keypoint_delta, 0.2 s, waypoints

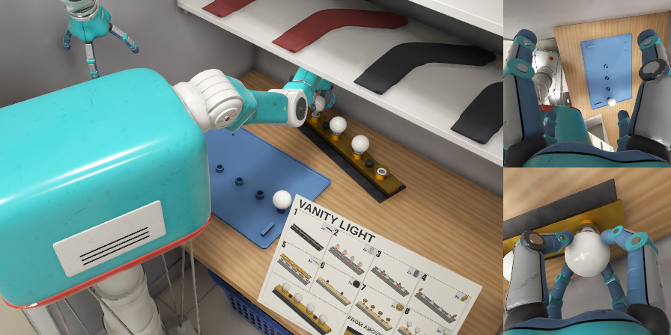R 228 1055 1256, 1 100 0, 48 -1 87, 45, tips 0 -29 123, 29 0 123, 0 30 123, -30 0 123. L -312 647 943, 0 93 37, 4 -37 93, 126, tips 0 73 123, 73 0 123, 0 -73 123, -73 0 123. Base. Camera 1157, 1 73 68, 100 -2 0

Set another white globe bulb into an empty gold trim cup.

R500505500507500514492501488t500511496i483499494m500484495r517499495 L500500500500500500500500500 B500500500
